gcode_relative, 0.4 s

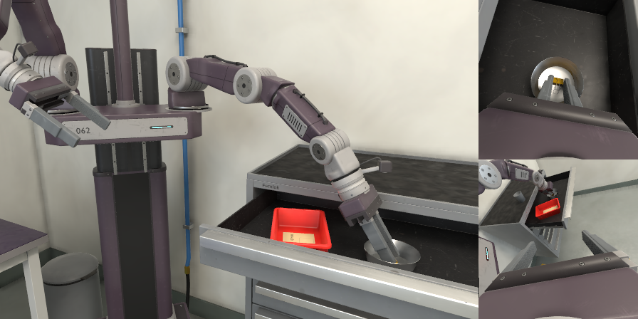R 372 -80 274, 29 73 -61, 88 -46 -12, 110. L 633 504 24, 44 35 -83, 63 -78 0, 24. Camera 1178 -6 403, -92 30 -25, 31 95 0

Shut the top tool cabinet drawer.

T2 G91 G1 X0.0 Y-0.1 Z0.0 A0.3 B0.3 C0.0 S39.4
